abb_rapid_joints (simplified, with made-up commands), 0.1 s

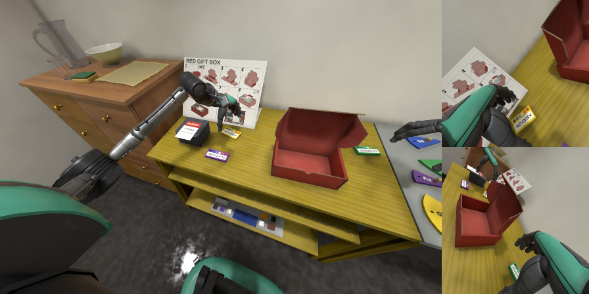R joints 47 50 -12 81 88 -79 -49, 593 -337 880, 13 17 -98, 59 78 21, 89, tips 15 -5 124, 21 99 125, 4 99 125, -12 99 122, -28 99 105. L joints 50 44 -30 103 51 -72 10, 602 202 859, 7 -3 -100, -92 39 -8, 88, tips 15 5 125, 21 -99 125, 4 -98 125, -13 -99 121, -27 -99 105. Torso joints 180. Base. Camera 169 33 1222, 60 30 -74, 37 -92 -8
T_ROB_R: MoveAbsJ [47.3,49.5,-11.5,80.9,88.3,-78.6,-49.3], v10, fine, tool0;
T_ROB_R: g_MoveTo 88.8;
T_ROB_R: Set_thumb [15.1,-5.0,124.3];
T_ROB_R: Set_index [20.7,98.9,125.4];
T_ROB_R: Set_middle [4.3,98.6,125.0];
T_ROB_R: Set_ring [-12.4,98.7,121.7];
T_ROB_R: Set_little [-28.1,98.9,105.2];
T_ROB_L: MoveAbsJ [50.5,43.9,-30.4,102.9,50.7,-71.7,10.3], v10, fine, tool0;
T_ROB_L: g_MoveTo 88.1;
T_ROB_L: Set_thumb [15.0,4.5,124.7];
T_ROB_L: Set_index [21.4,-98.8,125.2];
T_ROB_L: Set_middle [4.0,-98.3,125.4];
T_ROB_L: Set_ring [-12.7,-98.7,121.3];
T_ROB_L: Set_little [-27.5,-98.5,105.2];
Set_torso [179.9];
Set_base [0.0,0.0,0.0];

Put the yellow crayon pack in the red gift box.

T_ROB_R: MoveAbsJ [47.4,49.5,-11.6,80.7,88.3,-78.6,-49.4], v10, fine, tool0;
T_ROB_R: g_MoveTo 88.1;
T_ROB_R: Set_thumb [14.9,-4.3,124.8];
T_ROB_R: Set_index [20.8,99.6,125.5];
T_ROB_R: Set_middle [4.3,99.3,125.0];
T_ROB_R: Set_ring [-12.4,98.8,121.7];
T_ROB_R: Set_little [-28.2,99.1,105.5];
T_ROB_L: MoveAbsJ [52.7,41.6,-31.7,98.3,48.9,-71.7,10.3], v200, fine, tool0;
T_ROB_L: g_MoveTo 88.4;
T_ROB_L: Set_thumb [15.1,4.6,124.7];
T_ROB_L: Set_index [21.4,-97.9,125.2];
T_ROB_L: Set_middle [4.2,-99.0,125.6];
T_ROB_L: Set_ring [-12.6,-98.2,121.4];
T_ROB_L: Set_little [-27.5,-97.5,106.2];
Set_base [-0.1,-0.1,0.0];
